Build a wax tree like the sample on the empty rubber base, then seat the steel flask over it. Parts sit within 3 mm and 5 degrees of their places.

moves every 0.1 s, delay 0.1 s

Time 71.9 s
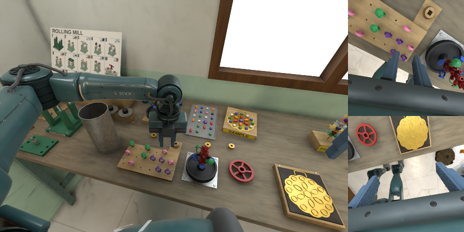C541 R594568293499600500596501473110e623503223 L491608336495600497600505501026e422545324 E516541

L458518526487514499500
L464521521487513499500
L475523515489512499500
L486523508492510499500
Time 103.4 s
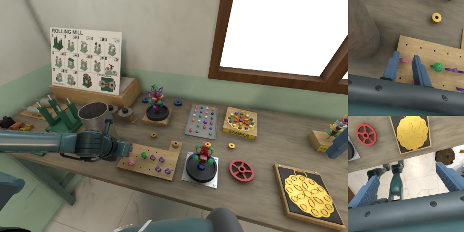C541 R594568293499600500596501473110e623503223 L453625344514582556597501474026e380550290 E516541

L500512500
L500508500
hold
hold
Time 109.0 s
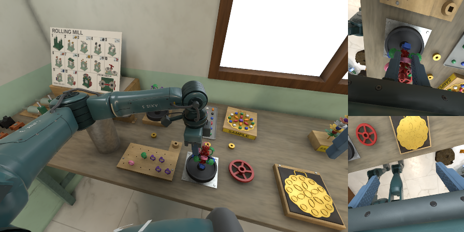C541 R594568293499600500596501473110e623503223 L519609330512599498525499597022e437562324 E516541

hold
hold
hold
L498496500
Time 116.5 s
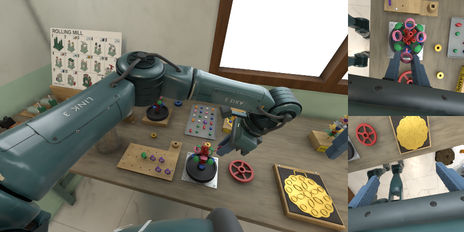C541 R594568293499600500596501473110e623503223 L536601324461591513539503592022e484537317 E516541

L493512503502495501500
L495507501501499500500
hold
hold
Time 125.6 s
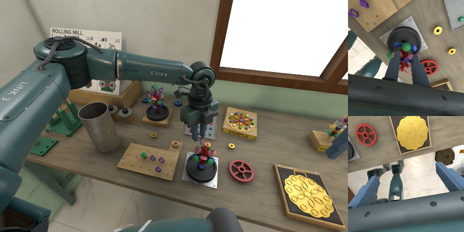C541 R594568293499600500596501473110e623503223 L521600337507599491586498550022e444533327 E516541

L502501499
L502503498
L502504498
L502504497
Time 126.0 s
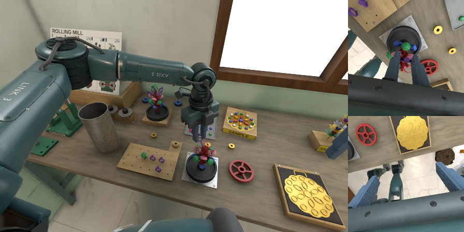C541 R594568293499600500596501473110e623503223 L521601336507599491586498550022e445533327 E516541

L502503497
L501504496
L501504497
L501503498
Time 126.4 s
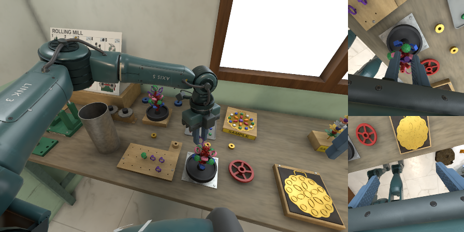C541 R594568293499600500596501473110e623503223 L522603335507599491587499550022e445534327 E516541

hold
hold
L500499501504500503500
L499498502508500505500
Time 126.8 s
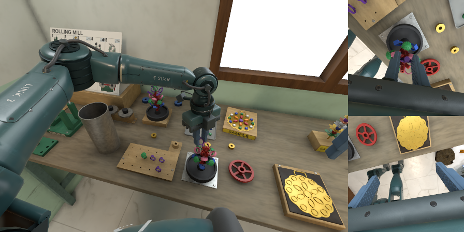C541 R594568293499600500596501473110e623503223 L522603335507599492586499550022e446534327 E516541

L500498501
L500499499502500501500
hold
L500501500
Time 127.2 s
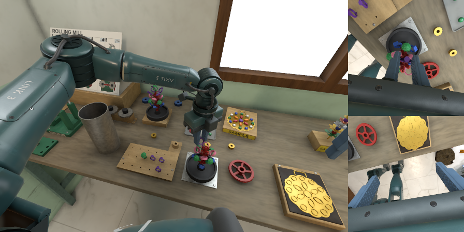C541 R594568293499600500596501473110e623503223 L522603335502600498586499550022e448532327 E516541

hold
L501501499
hold
hold
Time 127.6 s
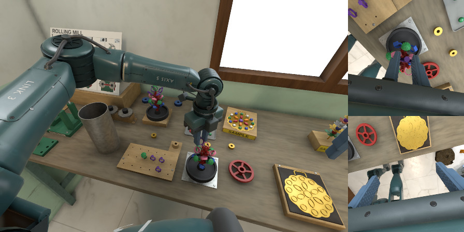C541 R594568293499600500596501473110e623503223 L522603335502600498586499550022e448532327 E516541

hold
L499500500500500500504
hold
hold
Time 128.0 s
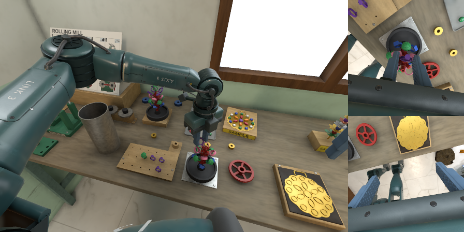C541 R594568293499600500596501473110e623503223 L522603335502600498586499550026e448532327 E516541

hold
L500496502
L498488505
L494482507500502500500
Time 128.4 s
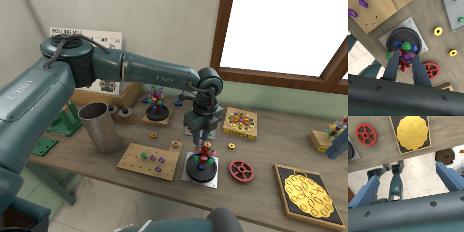C541 R594568293499600500596501473110e623503223 L522602335502600498586499550026e448531327 E516541

L489480507498508500500
L482487504496513500500
L473499500494516500500e477501499
L468510496493518499500e474506499
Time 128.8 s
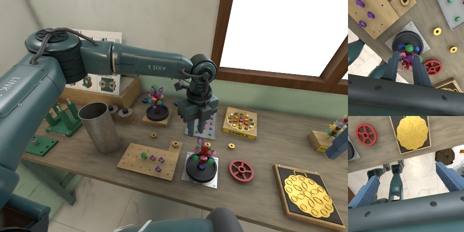C541 R594568293499600500596501473110e623503223 L516595337502600495592500539026e443529326 E516541

L467517495493519499500
L467522494494519499500
L467525494494519500500
L468526494494519500500
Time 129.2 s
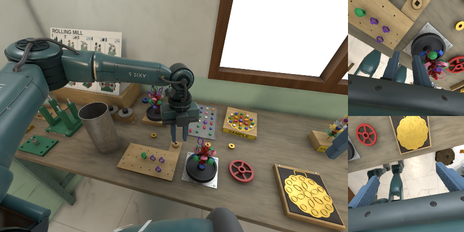C541 R594568293499600500596501473110e623503223 L502603335500599485599501512026e432533326 E516541

L470527494493519499500
L473529494494519499500
L477530496494518500500
L485527497495514500500
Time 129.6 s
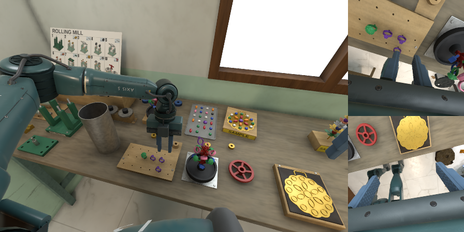C541 R594568293499600500596501473110e623503223 L491613333497597477599501488026e424540324 E516541

L494521499497508500500
L499513499
L500505500500501500500
hold
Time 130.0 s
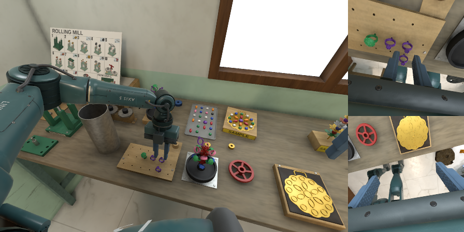C541 R594568293499600500596501473110e623503223 L487622332493596473597500474026e424545324 E516541

hold
L500500500
L500503500
L500509501501500500500
L501514501
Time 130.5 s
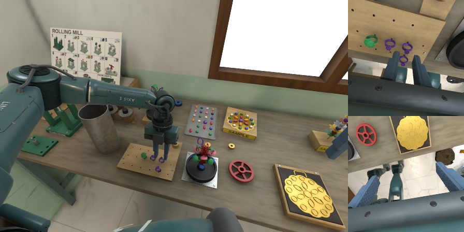C541 R594568293499600500596501473110e623503223 L487623333493596473597500474026e424545324 E516541

L501516500
L500514500
L500509500
L500505500
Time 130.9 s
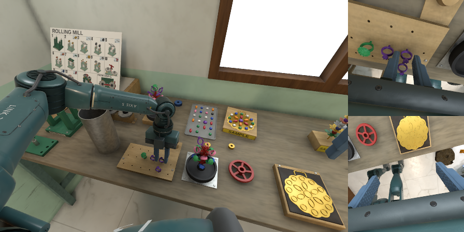C541 R594568293499600500596501473110e623503223 L487629333493596474597500474026e425548324 E516541

hold
hold
L500500500500500500495
hold
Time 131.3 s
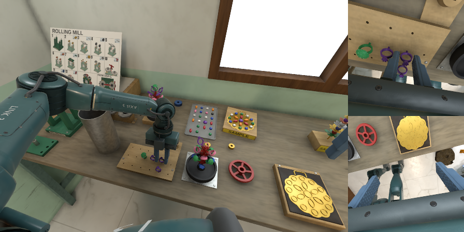C541 R594568293499600500596501473110e623503223 L487630333493596474597500474026e425549324 E516541

hold
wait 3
L500492500e498493500
L501483500501499500500e496487500
L504475499504496500500
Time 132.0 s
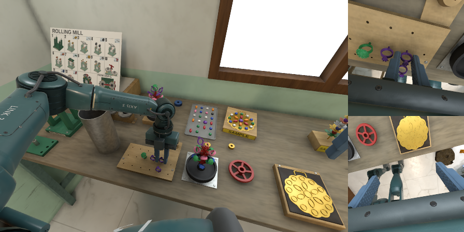C541 R594568293499600500596501473110e623503223 L487629333493596474597500474022e425548324 E516541

L508473497508492501500
L516472494511489502500
L523474490512487502500
L530476488512487502500
